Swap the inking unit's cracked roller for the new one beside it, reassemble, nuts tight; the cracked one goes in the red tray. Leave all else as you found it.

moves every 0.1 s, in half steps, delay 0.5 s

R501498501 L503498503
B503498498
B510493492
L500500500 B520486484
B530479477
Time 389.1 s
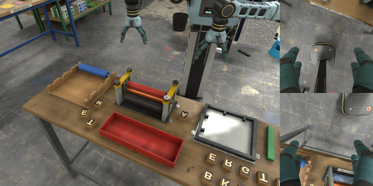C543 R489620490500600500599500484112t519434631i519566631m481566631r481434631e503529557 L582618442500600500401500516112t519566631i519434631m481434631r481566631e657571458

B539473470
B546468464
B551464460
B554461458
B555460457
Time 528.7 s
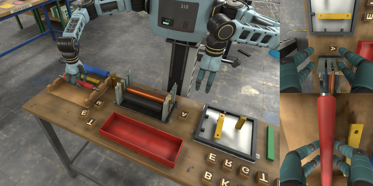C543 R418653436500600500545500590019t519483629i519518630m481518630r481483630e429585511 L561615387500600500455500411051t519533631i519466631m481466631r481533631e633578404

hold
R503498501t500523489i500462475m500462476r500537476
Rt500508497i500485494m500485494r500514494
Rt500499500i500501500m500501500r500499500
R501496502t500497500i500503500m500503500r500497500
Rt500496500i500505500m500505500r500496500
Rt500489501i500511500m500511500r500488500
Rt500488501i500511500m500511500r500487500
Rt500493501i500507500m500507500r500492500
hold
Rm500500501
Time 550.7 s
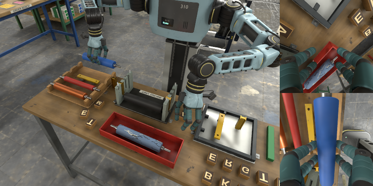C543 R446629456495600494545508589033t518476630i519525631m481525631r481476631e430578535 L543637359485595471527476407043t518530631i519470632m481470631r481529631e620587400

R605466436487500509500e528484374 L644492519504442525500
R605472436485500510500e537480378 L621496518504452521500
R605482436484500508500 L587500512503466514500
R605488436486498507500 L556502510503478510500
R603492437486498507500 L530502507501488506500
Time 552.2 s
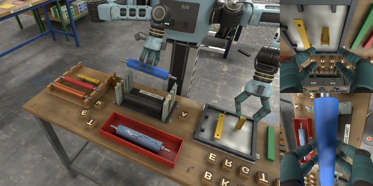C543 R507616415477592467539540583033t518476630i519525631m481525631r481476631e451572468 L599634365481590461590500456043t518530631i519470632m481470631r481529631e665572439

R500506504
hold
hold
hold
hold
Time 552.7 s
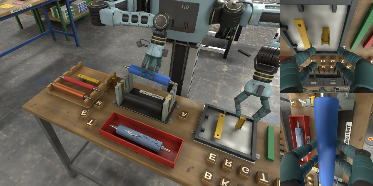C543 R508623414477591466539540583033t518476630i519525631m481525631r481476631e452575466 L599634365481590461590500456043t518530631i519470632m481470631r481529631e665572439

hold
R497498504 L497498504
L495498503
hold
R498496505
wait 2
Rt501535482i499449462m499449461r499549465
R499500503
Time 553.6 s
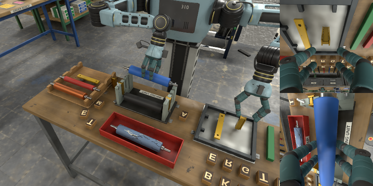C543 R508624414477591466538540583033t518476630i519525631m481525631r481476631e452576466 L599634365481590461590500456043t518530631i519470632m481470631r481529631e665572438

R496510502499500498500
R496518502498500496500
R497526504
R499524503
R499520503
R502512504
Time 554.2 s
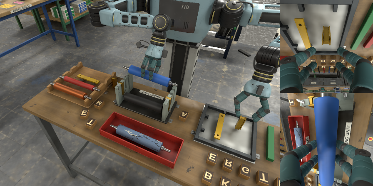C543 R508624414477591466538540583033t519476630i519525631m481525631r481476631e452576467 L599634365481590461590500456043t518530631i519470632m481470631r481529631e664572438

R504506503
R507502501
R506502499
R504504500497500499500
R501508502496500496500
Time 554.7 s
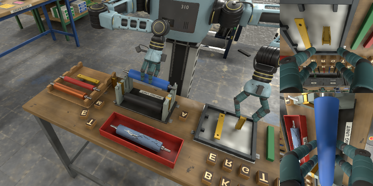C543 R508629414478591466539540583033t520476630i519525631m481525631r481476631e451579467 L599634365481590461590500456043t518530631i519470632m481470631r481529631e664572438

R500514504496500493500
R498520505496500491500
R497534504
R497554504498500496500
R497568504
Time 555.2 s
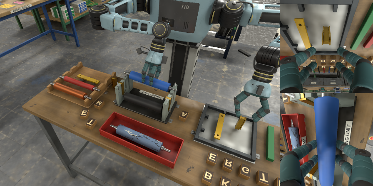C543 R509631414478591466539541583033t520476630i519525631m481525631r481476631e452580467 L599634365481590461590500456043t518530631i519470632m481470631r481529631e664572438

R497570504
R497560504
R499548503
R499534503t499535483
R499520503
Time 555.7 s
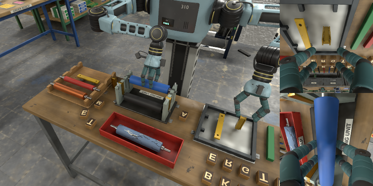C543 R509637414483591463541541582033t520476630i519525631m481524631r481476631e450583469 L599634365480590461590500456043t518530631i519470632m481470631r481529631e664572438

R499508503
hold
hold
R499500503t500529487i500455472m500456472r500543474
Rt500512497i500480493m500480493r500519494
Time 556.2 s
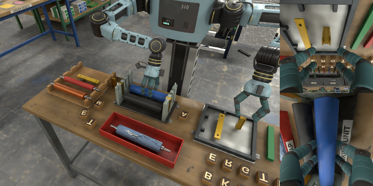C543 R508650414483591463541541582033t519476630i519525631m481525631r481476631e451590470 L599634365481590461590500456043t518530631i519470632m481470631r481529631e664572438

Rt500499500i500501500m500501500r500499500
Rt500497500i500503500m500503500r500497500
Rt500495500i500504500m500504500r500495500
Rt500492500i500508500m500507500r500492500
hold
Rt500496500i500504500r500496500
Rm500502500
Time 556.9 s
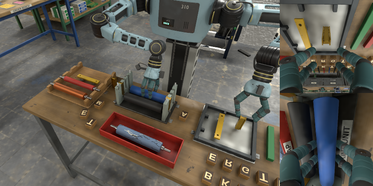C543 R508652414483591463541541582035t519475631i519526631m481526631r481475631e451590470 L599634365481590461590500456043t518530631i519470632m481470631r481529631e664572438

hold
R499498503
R499492503
R499486503
R499472503e496478497
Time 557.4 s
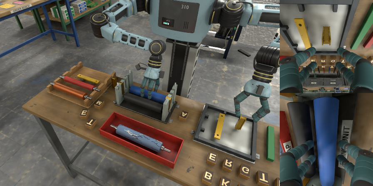C543 R508652414483591463541541582052t519466631i519534631m481533631r481467631e451590470 L599634365481590461590500456043t518530631i519470632m481470631r481529631e664572438

R499458503e496474497
R493436504498506496500
R484420508497516495500
R464410513494532487500
R447408520490550480500
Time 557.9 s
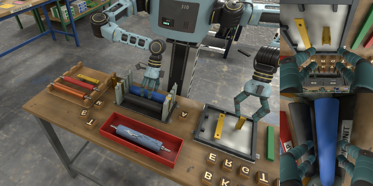C543 R508651414483591463541541582052t519466631i519534631m481534631r481467631e451590470 L599634365481590461590500456043t518530631i519470632m481470631r481529631e664572438

R422412528486572471500
R403418535483590466500
R388430540481600462500
R384442545479604459500e438492605
R381458548478606460500
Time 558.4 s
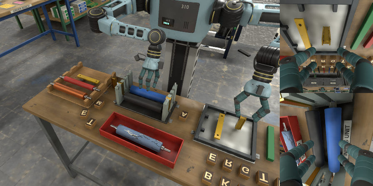C543 R506638415483591463549541577052t519466631i519534631m481534631r481467631e448584471 L599634365480590461590500456043t518530631i519470632m481470631r481529631e664572438

R382474550478606460500
R395492548481596462500
R410508543484580468500
R434526533488558477500
R455540522493538486500
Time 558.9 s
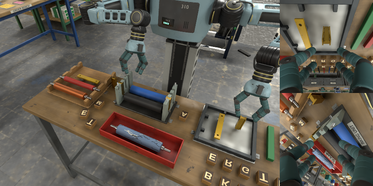C543 R486621422482591462592530527052t519466631i519534631m481534631r481467631e435581488 L599634365480590461590500456043t518530631i519470632m481470631r481529631e664572438

R478556513496522493500
R490568507
R497566504
R499556503
R501538502
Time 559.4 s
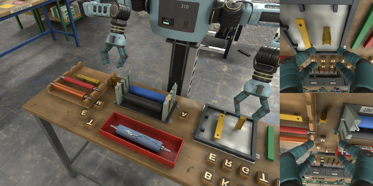C543 R465620431481590461592503462052t519466631i519534631m481534631r481467631e428582511 L599634365480590461590500456043t518530631i519470632m481470631r481529631e664572438

R501522502
R501510502
hold
hold
hold
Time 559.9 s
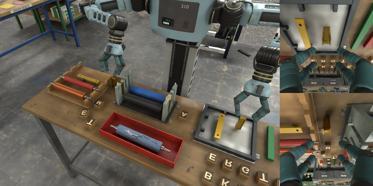C543 R462632432480590462588500453052t519466631i519534631m481534631r481467631e429586515 L599634365481590461590500456043t518530631i519470632m481470631r481529631e664572438

R499516503500502500500t500505500i500495500m500495500r500505500 L499516503t500496499i500506499m500506499r500495499
R499532503500504500500 L500534504t500484496i500525493m500524493r500476493
R501540502t500505500i500495500m500495500r500505500e501508497 L500542504t500494499i500510498m500510498r500491498
R502534504t500505500i500495500m500494500r500505500 L502536504t500482494i500527489m500526490r500474490
R502522504498502501500t500502500i500496499m500496499r500503499 L501522502499498498500t500506502i500490503m500490503r500510503
R502512504t500507498i500488497m500488497r500511497 L501512502i500487504
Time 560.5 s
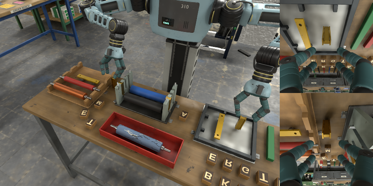C543 R463636432480590462588500453052t519466631i519534631m481534631r481467631e429587515 L599634365481590461590500456043t518530631i519470632m481470631r481529631e664572438

R501506502t500503500i500495499m500495499r500505499 L501512502t500509503i500484504r500516505
Rt500508498i500487497m500487497r500513497 L500504500500500500500t500504501i500492502m500492502
Rt500498501i500504501m500504501r500496501 Lt500501500i500498500
Lt500499500i500501500
R499498503i500507502r500493502
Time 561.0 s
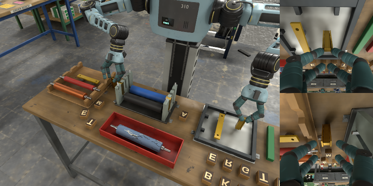C543 R462642433479590462587500451038t519473631i519527631m481527631r481473631e429589515 L599640365481590461590500456015t518518629i519487627m481491626r481509626e664572437

Rt500505501i500497501m500497501r500504501 Lt500494500i500507500m500506500r500495500
Rt500508501i500493501m500493501r500507501 Lt500497500i500503500m500503500r500498500
Rt500504499i500493499m500493499r500506499 Lt500493498i500511497m500511497r500490498
Rt500504500i500496500m500496500r500503500 Lt500495500i500506500m500505500r500496500
Rt500503499i500496499m500496499r500503499 Lr500496500
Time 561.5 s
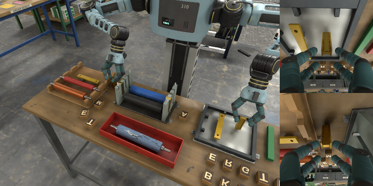C543 R463643432478590462587500451029t519476630i519522630m481521630r481478630e429589515 L599642365481590461590499456036t518526631i519474631m481476631r481524631e664573436

Rt500510497i500488496m500488496r500512496 Lt500497501i500503501m500502501r500497501
Rt500514495i500479491m500480492r500520492 Lt500502500i500498500m500502501
Rt500515493i500476488m500480490r500521490 Lt500497499i500504499m500503499r500498500
Rt500516494i500475489m500486493r500515493 Lt500491497i500514495m500511496r500490496
Rr500512494 Lt500484494i500523490m500520490r500481491
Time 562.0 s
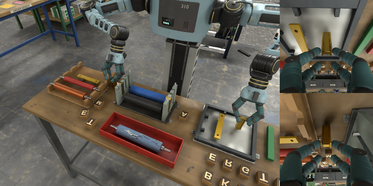C543 R463643432478590462587500451021t519481631i519518631m481517631r481482631e429589515 L599642365481590461590500456020t518519630i519482630m481483630r481518630e664573436

Lt500483493i500525488m500520490r500480490
Ri500475488 Lt500483493i500525488
Lr500488494
Lm500512494
hold
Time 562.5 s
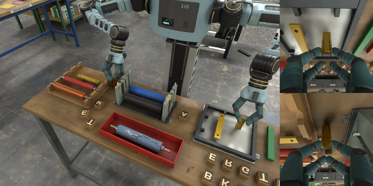C543 R463643432478590462587500451016t519485630i519516631m481505627r481494627e429589515 L599642365481590461590499456017t518517631i519484631m481487630r481514630e664573436

hold
R499496503 L501496502
R499494503 L501492502
R499488503 L501486502
R501476502 L500474504
R501462502 L500464504
R506444499 L492454506
R513428498500498500500 L480450510
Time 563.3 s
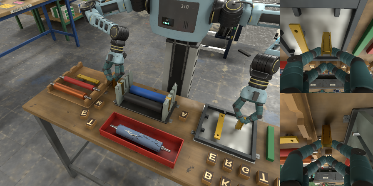C543 R462643432478590462587500451016t519485630i519516631m481505627r481494627e429589515 L599642365481590461590500456015t518516630i519484631m481495627r481506627e664573436

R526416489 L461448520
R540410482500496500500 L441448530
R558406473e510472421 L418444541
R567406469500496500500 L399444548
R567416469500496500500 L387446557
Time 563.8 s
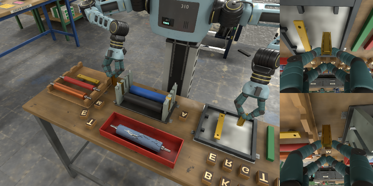C543 R463636432478590462587500451016t519485630i519516631m481505627r481494627e429588515 L598635365481590461590499456015t518516630i519484631m481495627r481506627e664572438

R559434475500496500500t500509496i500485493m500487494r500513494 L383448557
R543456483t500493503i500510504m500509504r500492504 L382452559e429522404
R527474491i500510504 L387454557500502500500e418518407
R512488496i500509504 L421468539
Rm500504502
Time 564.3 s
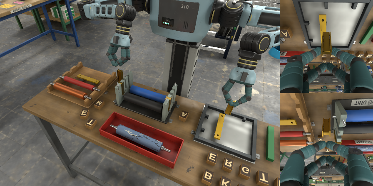C543 R473616427479590461588500453000t519493628i519504626m481505627r481494627e430583502 L583624373482590461590499456015t518516630i519484631m481495627r481506627e661574432

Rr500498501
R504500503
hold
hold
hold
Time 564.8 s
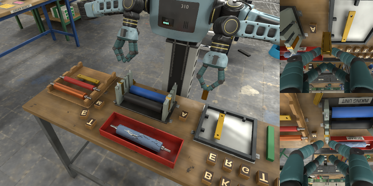C543 R481609423480590461589500454010t519487630i519513630m481513630r481488630e434579491 L561615383482590461590499456015t518515630i519484631m481495627r481506627e647579413

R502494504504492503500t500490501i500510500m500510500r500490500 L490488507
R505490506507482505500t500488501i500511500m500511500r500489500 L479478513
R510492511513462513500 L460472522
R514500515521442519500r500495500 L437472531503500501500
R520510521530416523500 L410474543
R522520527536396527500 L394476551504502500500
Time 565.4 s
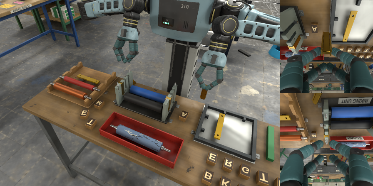C543 R481609423480590461589500454012t519486631i519514631m481514631r481486631e434579490 L561615383481590461590499456015t518515630i519484631m481495627r481506627e646579412

R526528534538384526500 L394484551
R526534538537378524500 L409490546503502501500
R526540543536376522500 L435498535
R525544546534374519500 L458502523e456494488
R524548548532374515500 L479510513501500502500e478500496
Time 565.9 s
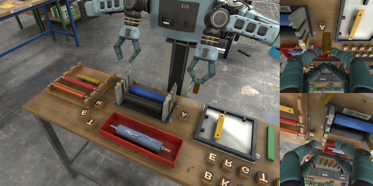C543 R483609425482592466598513485034t519475632i519525631m481525631r481476631e435577489 L551610388481591462590500456015t518515630i519484631m481495627r481506627e635579405

R521554550530374510500 L492516506e493506499
R515558553528372506500 L499514503e503508501
R513562552526374503500 L501510502
R508564547522388500500
R505564540517406498500
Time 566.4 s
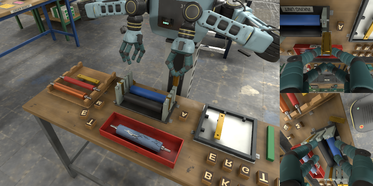C543 R489616433490597480568522570034t519475632i519525631m481525631r481475631e435579489 L533609397481591464589500455015t518515630i519484631m481495627r481506627e614580397

R501562529512432496500
R501562520507454496500
R501566511504476498500
R501570506502490499500
R502566504
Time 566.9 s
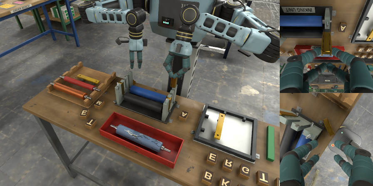C543 R492629444497600495484505599034t519475632i519525631m481525631r481475631e434583492 L532611397481591464589501455015t518515630i519484631m481495627r481506627e614580397

R501554502
R501536502
R501520502
R501508502
hold
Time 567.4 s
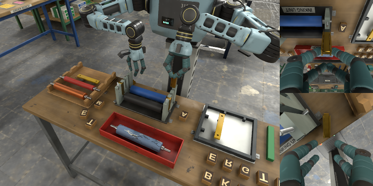C543 R493643448500600500452500588034t519475632i519525631m481525631r481475631e433589496 L532611397481591464589501455015t518515630i519484631m481495627r481506627e614580397

hold
hold
hold
hold
R503500501 L503498501t500485494i500526487
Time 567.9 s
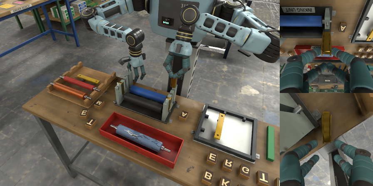C543 R493651448500600500452500588034t519475632i519525631m481525631r481475631e434592496 L532611397481591464589501455015t518515630i519484631m481495627r481506627e614580397

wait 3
L502506504
L503512505498500501500
L503516505
L502518504
L502520504
L501524502
L501532502
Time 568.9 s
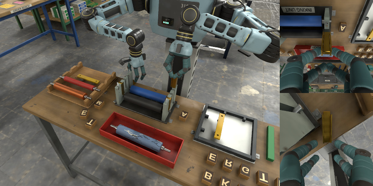C543 R493652448500600500452500588034t519475632i519525631m481525631r481475631e434593496 L532612397481591464589501455015t518516630i519484631m481495627r481506627e614581397

L501540502
L502550504499500498500
L502554504498500496500
L500554504
L499548503
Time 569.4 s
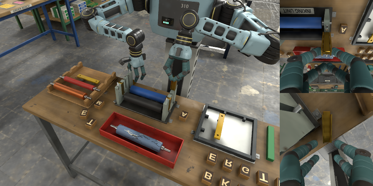C543 R493652448500600500452500588034t519475632i519525631m481525631r481475631e434593496 L532616397480591463589501455015t518516630i519484631m481495627r481506627e615583398

L501538502
L503526501
L501516502
hold
hold
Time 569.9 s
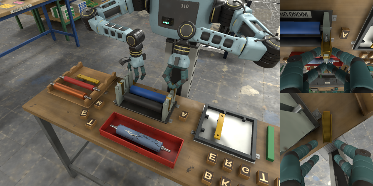C543 R493652448500600500452500588034t519475632i519525631m481525631r481475631e434593496 L532627397482591463589499455015t518516630i519484631m481495627r481506627e615587398

hold
R499508503t500502499i500498499m500498499r500502499
R498516505500498500500i500499500m500499500r500501500
R498526505m500499500
R500530504
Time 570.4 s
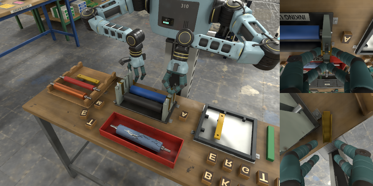C543 R493652448500600500452500588034t519475632i519525631m481525631r481475631e434593496 L532633397482591463589499455015t518516630i519484631m481495627r481506627e616590399

R501528502
R501524502
R501516502
hold
hold
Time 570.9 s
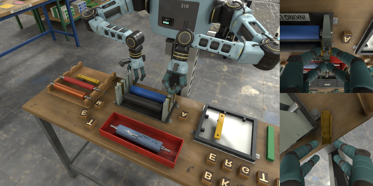C543 R493655448500600500451500587032t519476631i519524631m481524631r481476631e434593497 L532633397482591463589499455015t518516630i519484631m481495627r481506627e616590399

hold
Rt500505500i500494500m500495500r500505500
Rt500510500i500490500
Rt500504500i500495500m500495500r500505500
Rt500501500i500495500m500495500r500505500
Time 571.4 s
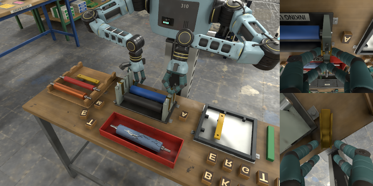C543 R493659448500600500451500587032t519476631i519524631m481524631r481476631e434595497 L532633397482591463589499455015t518516630i519484631m481495627r481506627e616590399

Rt500498500i500500499m500495500r500505500
Rt500502500i500497499m500498499r500502499
Rt500504499i500495498m500497498r500503498
Ri500494499
Rm500498499r500502499
hold
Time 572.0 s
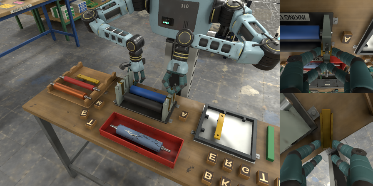C543 R493659448500600500451500587020t519481631i519518631m481518631r481482631e434595497 L532633397482591463589499455015t518516630i519484631m481495627r481506627e616590399

hold
hold
R501498502
hold
hold
hold
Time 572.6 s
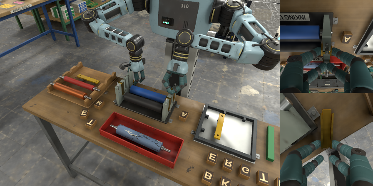C543 R493659448500600500451500587018t519482631i519517631m481514629r481486629e434595497 L532633397482591463589499455015t518516630i519484631m481495627r481506627e616590399

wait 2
R501496502
R499488503500496500500
R496478504498492501500
R489470510498482501500
R482466513500470500500e486472516
R473466518500460500500
R465466515500454500500
R460470513500452500500 L501500502
